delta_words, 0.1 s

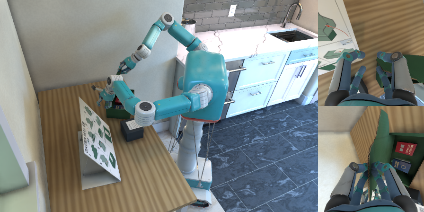R -199 803 1376, -70 71 1, 49 49 -72, 3, tips 0 -9 122, 8 0 122, 0 8 122, -9 0 123. L -271 883 1123, -40 89 21, -65 -43 63, 40, tips 0 27 123, 26 0 123, 0 -27 123, -28 0 123. Base. Camera 1870, 4 62 79, 100 -7 0

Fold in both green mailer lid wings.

R right 7 down 20 away 2 tipleft 9 close 3t500513492i479500486m500480486r523500485 L left 1 tipaway 0 open 1t500500500i500500500m500500500r501500500 B500500500
